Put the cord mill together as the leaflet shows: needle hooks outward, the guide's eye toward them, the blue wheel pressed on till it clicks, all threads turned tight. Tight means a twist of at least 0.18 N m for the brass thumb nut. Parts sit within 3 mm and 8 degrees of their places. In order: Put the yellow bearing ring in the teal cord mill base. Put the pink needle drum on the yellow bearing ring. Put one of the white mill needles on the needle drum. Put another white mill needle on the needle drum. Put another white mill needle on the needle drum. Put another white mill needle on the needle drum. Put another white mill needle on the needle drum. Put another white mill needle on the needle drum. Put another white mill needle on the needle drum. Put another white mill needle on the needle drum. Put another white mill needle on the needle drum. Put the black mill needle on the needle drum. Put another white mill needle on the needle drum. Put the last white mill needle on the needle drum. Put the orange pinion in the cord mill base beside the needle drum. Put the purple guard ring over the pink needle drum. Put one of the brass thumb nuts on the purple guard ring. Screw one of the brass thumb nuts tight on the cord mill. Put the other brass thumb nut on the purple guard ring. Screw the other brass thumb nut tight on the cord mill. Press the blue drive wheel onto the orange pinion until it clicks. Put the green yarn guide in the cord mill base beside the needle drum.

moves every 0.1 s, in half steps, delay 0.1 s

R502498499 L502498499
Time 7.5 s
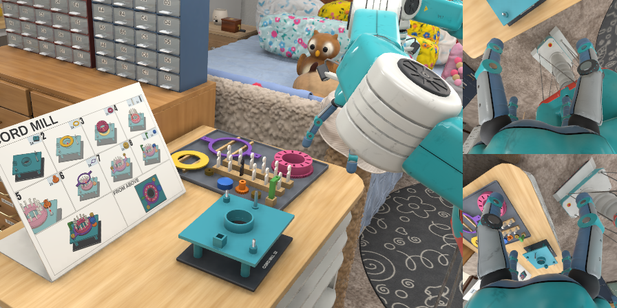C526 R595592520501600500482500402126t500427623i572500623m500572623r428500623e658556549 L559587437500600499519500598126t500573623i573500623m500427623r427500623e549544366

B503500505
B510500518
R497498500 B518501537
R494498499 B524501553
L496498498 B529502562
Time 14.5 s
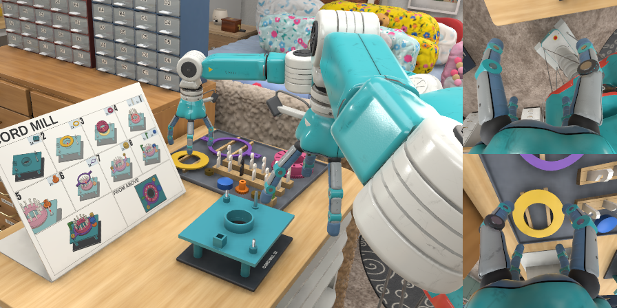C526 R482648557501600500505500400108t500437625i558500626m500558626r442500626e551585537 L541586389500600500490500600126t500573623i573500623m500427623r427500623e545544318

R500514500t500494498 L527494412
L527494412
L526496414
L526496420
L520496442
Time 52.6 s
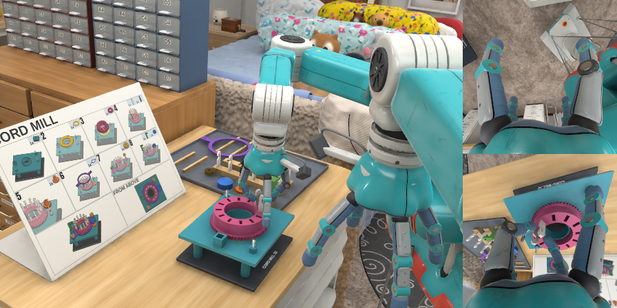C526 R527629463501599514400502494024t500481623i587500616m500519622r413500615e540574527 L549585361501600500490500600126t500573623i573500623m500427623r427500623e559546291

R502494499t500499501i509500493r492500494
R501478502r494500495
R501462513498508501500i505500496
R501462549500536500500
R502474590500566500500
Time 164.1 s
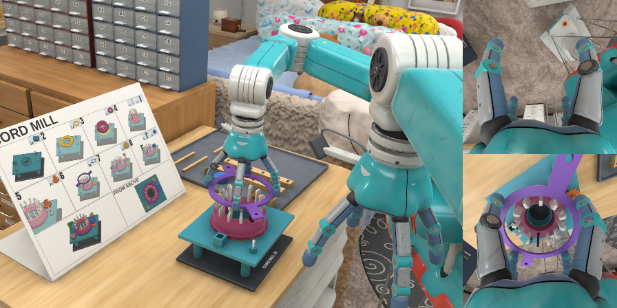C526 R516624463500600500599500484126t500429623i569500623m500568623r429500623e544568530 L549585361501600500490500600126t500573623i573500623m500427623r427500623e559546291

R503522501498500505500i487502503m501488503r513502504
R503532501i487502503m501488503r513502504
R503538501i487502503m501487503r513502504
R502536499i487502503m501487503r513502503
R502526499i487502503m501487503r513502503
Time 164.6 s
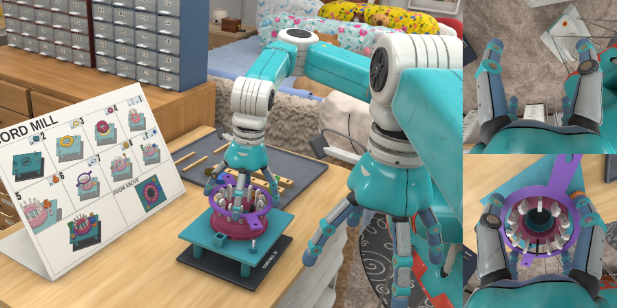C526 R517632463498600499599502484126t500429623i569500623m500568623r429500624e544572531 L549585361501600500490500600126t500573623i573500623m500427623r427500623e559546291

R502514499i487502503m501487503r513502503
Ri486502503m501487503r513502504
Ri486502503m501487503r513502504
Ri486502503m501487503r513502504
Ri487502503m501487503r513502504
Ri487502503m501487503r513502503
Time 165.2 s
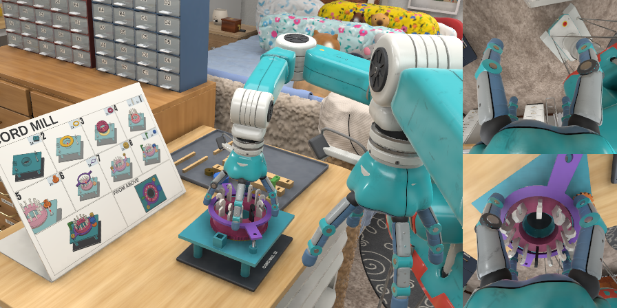C526 R517635463498600499599502484126t500429623i568500623m500568623r429500624e544573531 L549585361501600500490500600126t500573623i573500623m500427623r427500623e559546291

R500498500i487502503m501487503r513502503
Ri487502503m501487503r513502503
Ri487502503m501487503r513502504
Ri487502503m501487503r513502504
R503498501t500505502i487502503m501487503r513502504
R501504502i487502503m501487503r513502504
R500510500i487502503m501487503r513502503
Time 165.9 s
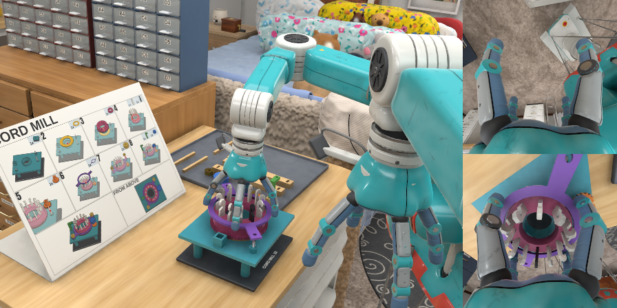C526 R516636463498600499599502484126t500428624i568500623m500568624r429500623e544574531 L549585361501600500490500600126t500573623i573500623m500427623r427500623e559546291

R500512500i487502503m501488503r513502503
R502514499i487502503m501488503r513502503
R502516499i487502503m501488503r513502504
R500516500i487502503m501488503r513502504
R501508502i487502503m501488503r513502504
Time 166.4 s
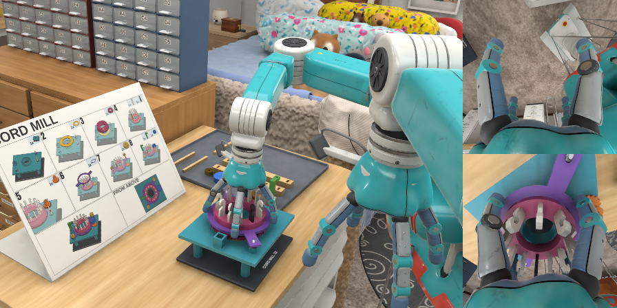C526 R516641463498600499599502484126t500428624i568500623m500568624r429500623e543576530 L549585361501600500490500600126t500573623i573500623m500427623r427500623e559546291

R503502501i487502503m501488503r513502504
Ri487502503r513502503
Ri486502503r513502503
Rt500504501i490501502m501491502r510501502
Rt500501500i497500501m500497501r503500501
Rt500499500i501500500m500501500r499500500
Rt500498499i502500500m500502500r498500500
Rt500497498i503500500m500503500r497500499
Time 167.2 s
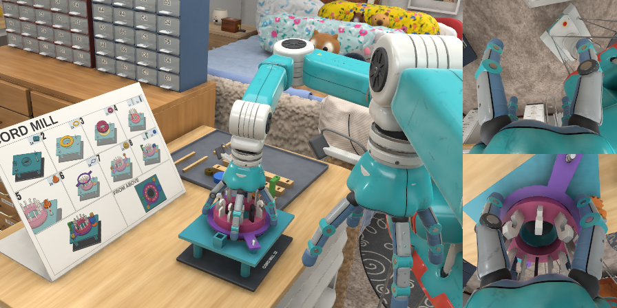C526 R516641463498600499599502484126t500427623i570500623m500570623r427500623e543577531 L549585361501600500490500600126t500573623i573500623m500427623r427500623e559546291

Rt500496497i504500499m500504499r496500498
Rt500495498i507500497m500507497r494500497
Rm500506497r493500496
Rt500498499r495500497
Rr498500499
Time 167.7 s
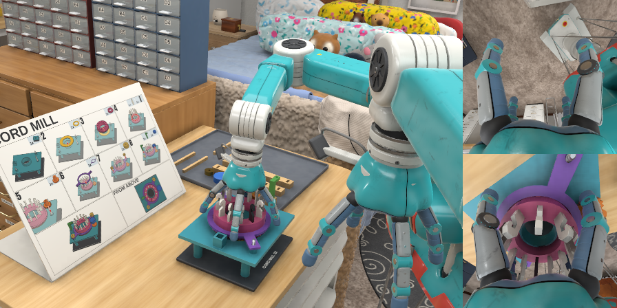C526 R516641463498600499599502484126t500421620i577500620m500577621r420500619e543577531 L549585361501600500490500600126t500573623i573500623m500427623r427500623e559546291

Rm500502499r501500500
Rr502500501
R500494500
R500476500
R502456499
R502434499
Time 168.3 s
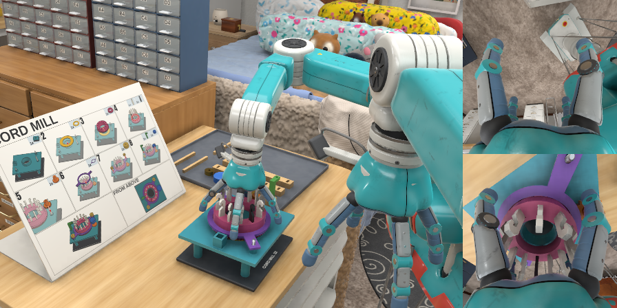C526 R516638463498600499599502484126t500421620i578500620m500579620r422500620e543575531 L549585361501600500490500600126t500573623i573500623m500427623r427500623e559546291

R502422499e504458499 Le500500500
R502432499
R502452499
R502474499
hold
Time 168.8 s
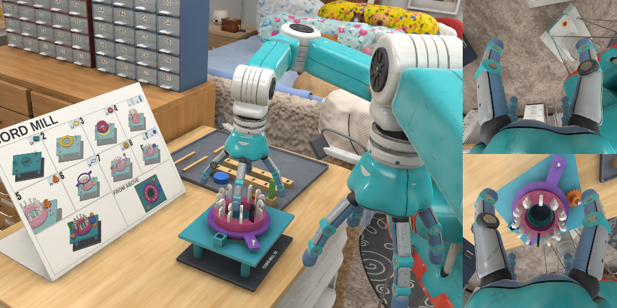C526 R516623463498600499599502484126t500421620i578500620m500579620r422500620e544567531 L549585361500600500490500600126t500573623i573500623m500427623r427500623e559545291

hold
hold
R501482502t500509503i492500503m500492503r507500503
R499466509t500512503i489500503m500488503r511500503
R492466540501498497500t500511503m500489503r510500503
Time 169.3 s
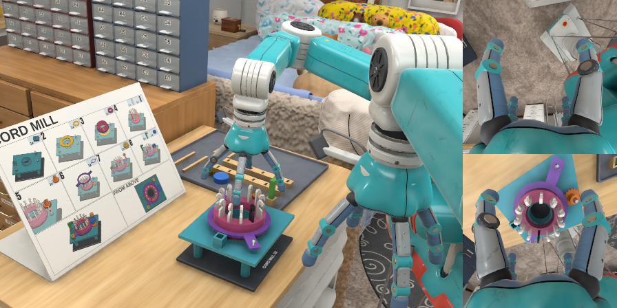C526 R516619463498600499599502484126t500428622i573500622m500573622r426500622e545565531 L549585361501600500490500600126t500573623i573500623m500427623r427500623e559546291

R484480573502498495500i489500501m500489501r510500501
R478506600501498493500i487500501m500486501r514500501
R475530614501498493500t500501500i488500500m500487500r513500500
R474540618502498495500t500505500i488500500m500488500r513500500
R474542618502498495500t500510500i489500500m500488500r512500500
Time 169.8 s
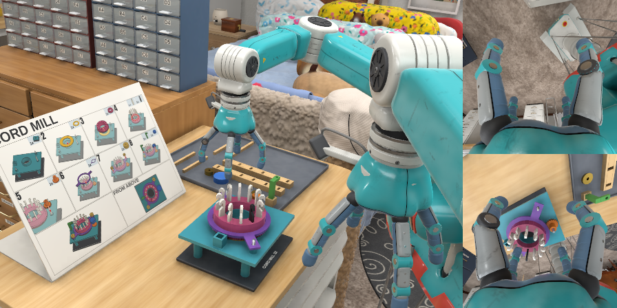C526 R510623489504600500599496486107t500435623i556500623m500555623r444500623e558565541 L549585361501600500490500600126t500573623i573500623m500427623r427500623e559546291

R473542619502496495500t500510500i488500500m500488500r513500500
R473542619502496495500t500510500i488500500m500488500r512500500
R474540618502498495500t500509500i488500500m500488500r512500500e515508509
R474540616502498495500t500510500i488500500m500488500r512500500e503508503
R474540616502496495500t500510500i488500500m500488500r512500500
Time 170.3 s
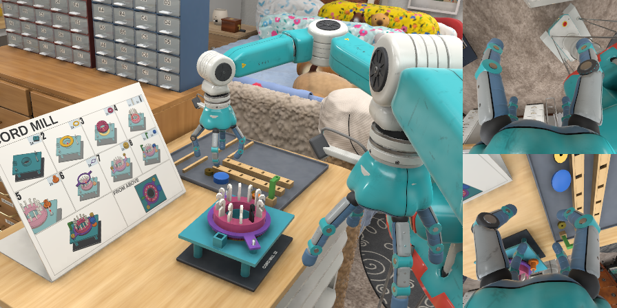C526 R501635521510600501599490489075t500450623i539500623m500538623r461500623e564568545 L549585361500600500490500600126t500573623i573500623m500427623r427500623e559545291

R474544612504496494500t500510500i488500500m500488500r512500500
R480552590502498495500t500511500i489500500m500490500r511500500
R487558564503498497500t500512500i494500500m500495500r505500500
R493548535t500512500i495500500m500496500r504500500
R498532512t500512500i498500500
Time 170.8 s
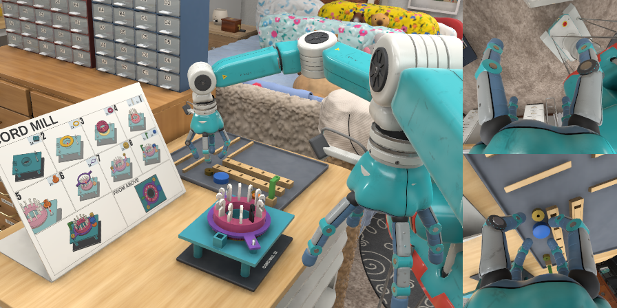C526 R496649543514599503599486491046t500467623i526500623m500526623r473500623e559576543 L549585361500600500490500600126t500573623i573500623m500427623r427500623e559546291

R501516502t500503499i493500498m500493498r507500498
R502504499t500503500i499500500m500499500r501500500
Rt500503499i497500499m500497499r503500499
Rt500507498i494500498m500494498r506500498
Rt500501500i501500500m500501500r500500501
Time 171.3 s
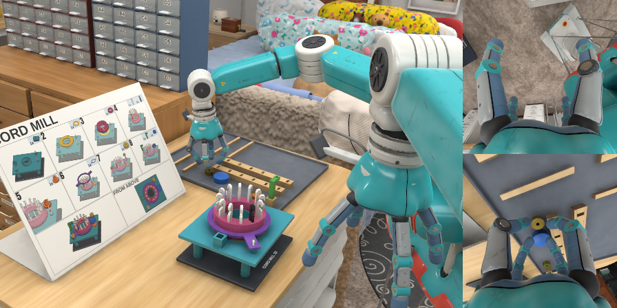C526 R496652543514599503599486491033t500475622i522500622m500522622r478500622e559577543 L549585361501600500490500600126t500573623i573500623m500427623r427500623e559545291

Rt500500501i503500501m500503501r497500501
hold
hold
R498512501
R496528500498500501500
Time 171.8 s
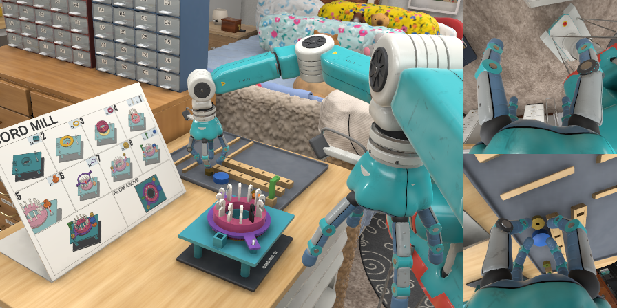C526 R496652543514599503599487491036t500475623i524500623m500524623r475500623e558578543 L549585361500600500490500600126t500573623i573500623m500427623r427500623e559545291

R497532499
R502526499
R503514501
hold
hold
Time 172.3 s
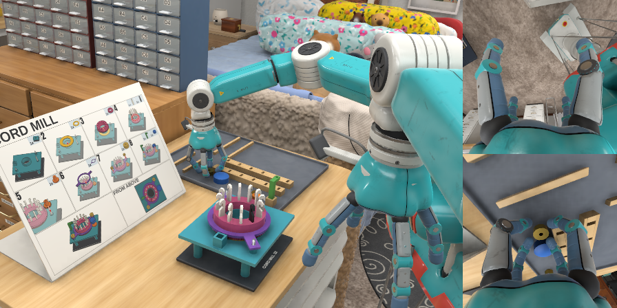C526 R496659543514599502599487491036t500475623i524500623m500524623r475500623e557581542 L549585361501600500490500600126t500573623i573500623m500427623r427500623e559545291

hold
Rt500506500i495500500m500495500r505500500
R503496501
Rt500506500i495500500m500495500r505500500
Rt500506500i494500500m500495500r505500500
Rt500506500i495500500m500495500r505500500
Rt500506500i494500500m500499500r505500500
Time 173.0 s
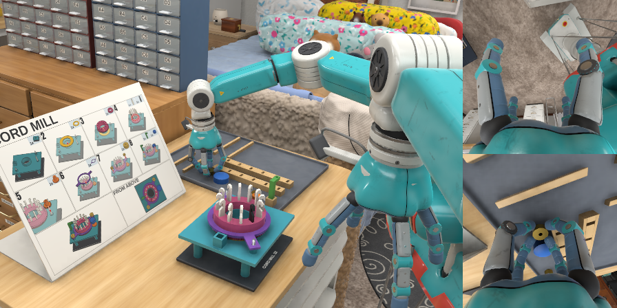C526 R496658543514599502599487491024t500483624i519500624m500520623r481500623e557581542 L549585361501600500490500600126t500573623i573500623m500427623r427500623e559545291

Rt500502499i498500499m500498499r501500499
R502496499t500505497i492500496m500491496r507500497
R502484499t500509494i486500492m500484492r513500493
R502466499t500511494i485500492m500484492r515500492
R502452499i486500493m500485493r514500493
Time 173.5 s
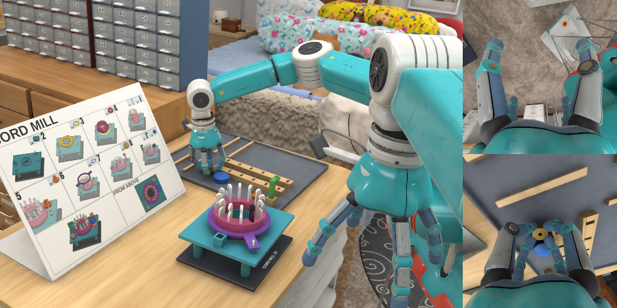C526 R496656543514599502599487491020t500485623i516500623m500518623r483500623e558579543 L549585361501600500490500600126t500573623i573500623m500427623r427500623e559546291

R503442497500496500500
R504436488500486500500i486500493m500485493
R507430475500470500500r514500493
R514434454499446498500
R518440432500422500500t500511495i485500493m500484493r515500493
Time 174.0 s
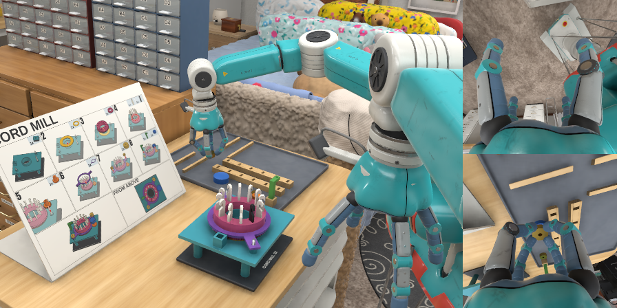C526 R497640539513599505599487508020t500485623i516500623m500518623r483500623e561571544 L549585361501600500490500600126t500573623i573500623m500427623r427500623e559545291

R520454421500408500500i485500492m500484492
R523468417502402499500t500511494i484500492m500483492r516500492
R523476417502402499500
R523478417499402498500e499484496
R523476417499402498500
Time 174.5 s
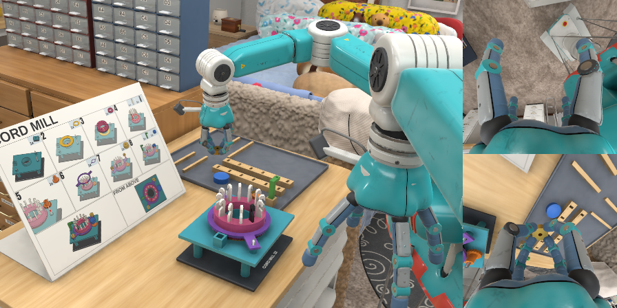C526 R503631517504599514557486581019t500485623i516500623m500518623r483500623e563566545 L549585361501600500490501600126t500573623i573500623m500427623r427500623e559546291

R522476416500402500500
R523478417500402500500
R521476418499400498500
R521476418499402498500
R523476417500402500500
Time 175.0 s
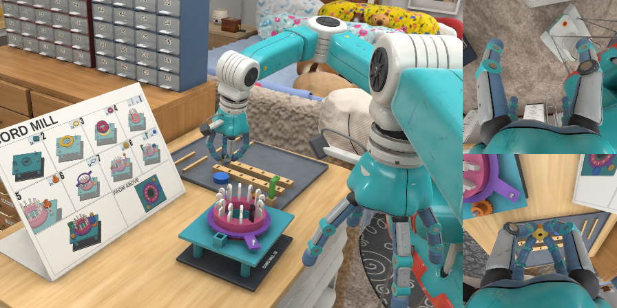C526 R508625495492599511468486594019t500485623i516500623m500518623r483500623e560565543 L549585361501600500490500600126t500573623i573500623m500427623r427500623e559546291

R523476417500402500500
R523476417500402500500e470498480
R521476418500400500500e467498477
R522476420500400500500e465496473
R522478420499402498500
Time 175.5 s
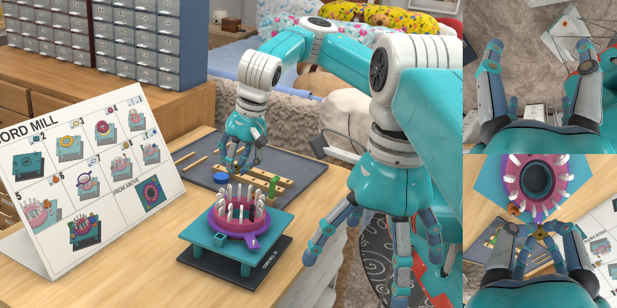C526 R514619472486599500405486529019t500485623i516500623m500518623r483500623e552565537 L549585361500600500490500600126t500573623i573500623m500427623r427500623e559545291

R521478418502402499500
R521476418500400500500
R522482420500400500500
R521500423500404500500
R518520428500412500500
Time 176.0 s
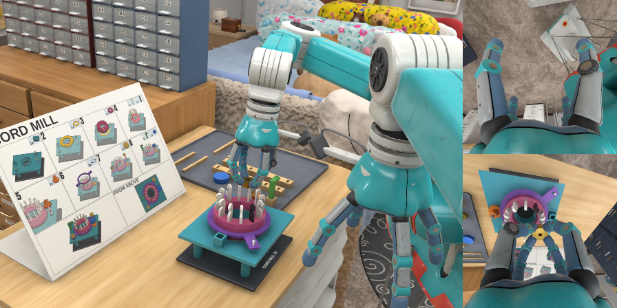C526 R520614450492599489420487441019t500485623i516500623m500518623r483500623e539568525 L549585361500600500490500600126t500573623i573500623m500427623r427500623e559546291

R511540448500438500500e466528460
R508554471500466500500
R506556489500484500500
R504552499
R501542502
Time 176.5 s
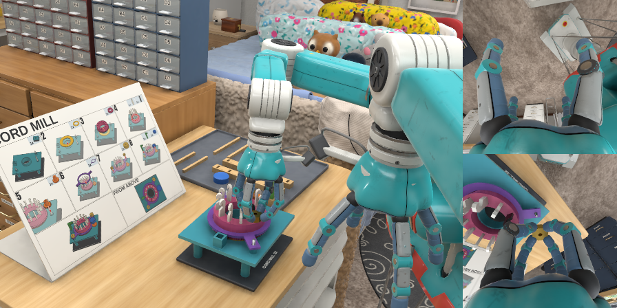C526 R523627440498599487451487414019t500485623i516500623m500518623r483500623e534577519 L549585361500600500490500600126t500573623i573500623m500427623r427500623e559545291

R503530501
R502514499
R502504499
hold
hold
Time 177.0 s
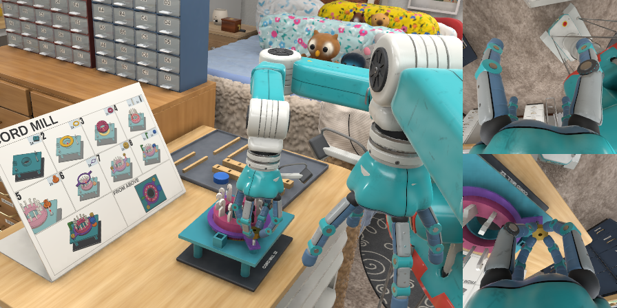C526 R523633440498599486451487414019t500485623i516500623m500518623r483500623e534579519 L549585361501600500490500600126t500573623i573500623m500427623r427500623e559545291

hold
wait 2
R501500502501484502500
R501504502501470502500
R500510500501474502500
R500512500499482503500
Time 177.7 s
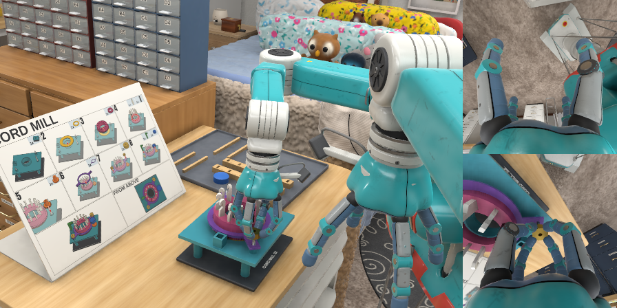C526 R523634440498599486463487408019t500485623i516500623m500518623r483500623e534580520 L549585361501600500490500600126t500573623i573500623m500427623r427500623e559545291

R500514500
R503518501
hold
hold
R501508502
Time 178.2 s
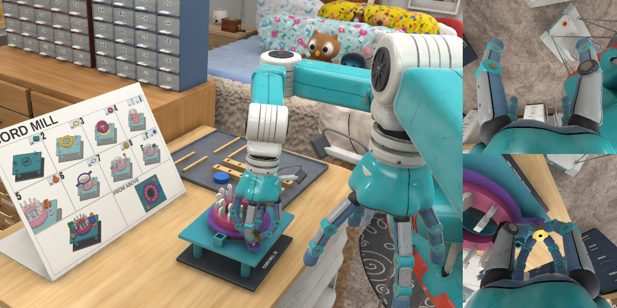C526 R523636440498599485468485406019t500485622i516500622m500518623r483500622e535581520 L550585361500600500490500600126t500573623i573500623m500427623r427500623e559545291

R503500501
R503496501
R503492503
hold
R503494501
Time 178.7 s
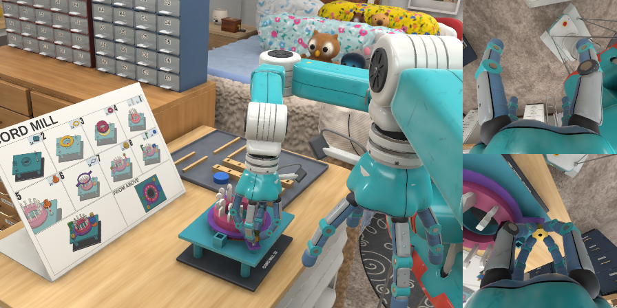C526 R523635441498599486468486406019t500485622i516500623m500518623r483500622e535580520 L549585361501600500490500600126t500573623i573500623m500427623r427500623e559545291

hold
hold
R502496499
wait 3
R502498499498500501500
R503500501497500503500
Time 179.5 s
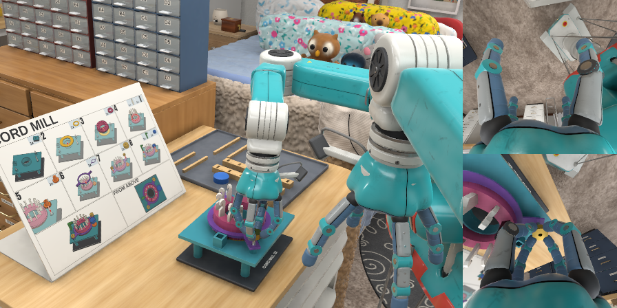C526 R523634440498599485468485406019t500485622i516500623m500518623r483500622e535580520 L549585361501600500490500600126t500573623i573500623m500427623r427500623e559545291

R503502501
R503504501498500501500
R502506499
R502506499
R502508499
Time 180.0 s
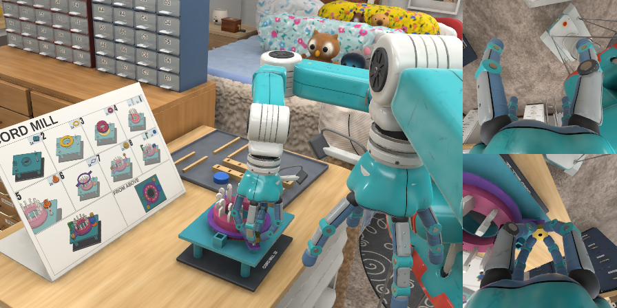C526 R523636441497599484468484407019t500485622i516500623m500518623r483500622e535581521 L549585361501600500490500600126t500573623i573500623m500427623r427500623e559545291

R500508500
R502504499
hold
hold
R501502497512528497500
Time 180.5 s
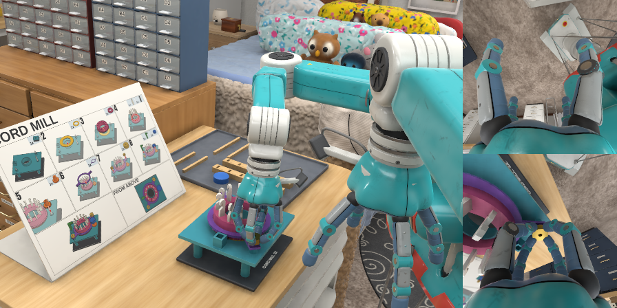C526 R523637441497599484468484407019t500485622i516500623m500518623r483500622e535582521 L549585361500600500490500600126t500573623i573500623m500427623r427500623e559545291

R503500497522558495500
R502500495525584497500e468492448
R503500497523602499500
R503500497524610505500t500512494i484499492m500485493r516499492
R503498497522612511500
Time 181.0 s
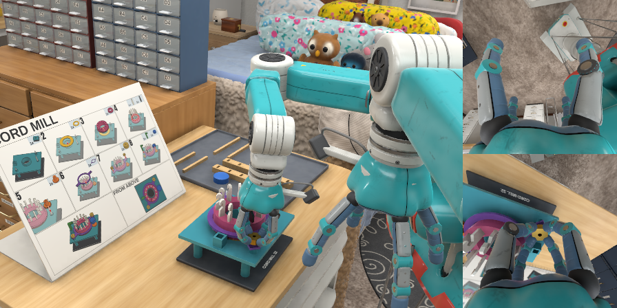C526 R523637440495600509411499455019t500485623i515500622m500517622r483500623e528581508 L549585361500600500490500600126t500573623i573500623m500427623r427500623e559545291

R502498499512612514500
R503498501500610517500
R503498503494608517500
R503498503494608517500i485499493r517499491
R503498503496608517500e499500498
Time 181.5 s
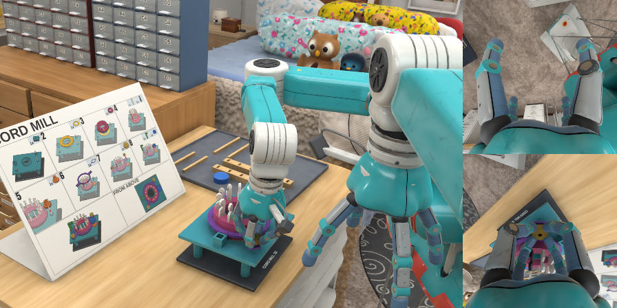C526 R523637440495599516416487554019t500485622i516500622m500518623r483500623e527582504 L549585361501600500490500600126t500573623i573500623m500427623r427500623e559545291

R503500503495608519500
R503498503495608519500i484499492m500483492r516499491
R504498505494608517500
R504500505494610517500
R505498502494608517500i483499491m500484492r515499492e500494500
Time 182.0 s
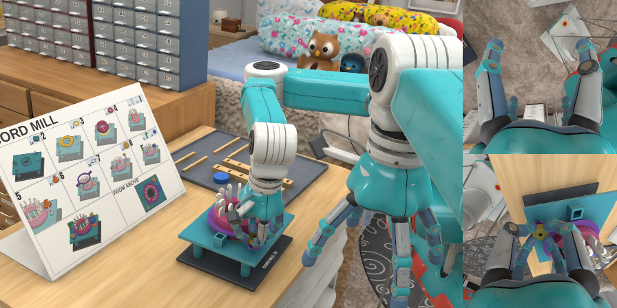C526 R523637440495599516504485599019t500485622i516500623m500518623r484500622e527584504 L549585361501600500490500600126t500573623i573500623m500427623r427500623e559545291

R505498502494608517500e499482496
R506500504495608519500i482499490r514499493
R505498502495608519500
R505498502494608517500i482499490r514499494
R505498502494608517500i482499490m500485493r513499494
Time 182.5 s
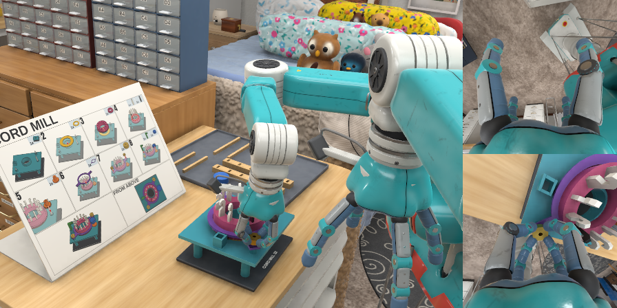C526 R523637440494599516588497548019t500484623i517500623m500517623r484500622e526583504 L549585361501600500490500600126t500573623i573500623m500427623r427500623e559546291

R505498502494608517500i482499490r513499494
R505500502495610519500i482498490m501486494r514498494e499498498
R504500500495610519500t500513493i482498490m501487494r514498494e497478499
R504498500494608517500i483498490m501487494r514498494
R504498500494606517500i483498491m501488495r514498494
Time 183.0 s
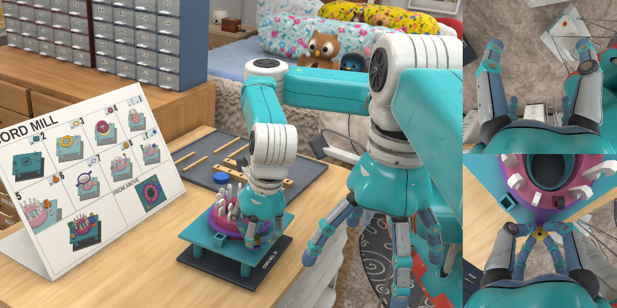C526 R523637440495599516586513450019t500484623i516500623m500516622r484500622e526581504 L549585361501600500490500600126t500573623i573500623m500427623r427500623e559546291

R504500500496596517500i483498491m501488495r514498494
R504498500497582514500i483498491m501488495r515498493
R504498500499548509500t500514493i483498491m501488495r515497493
R504500500499516503500i484497491m501488495r515497492
Ri484497491m501488495r515497492
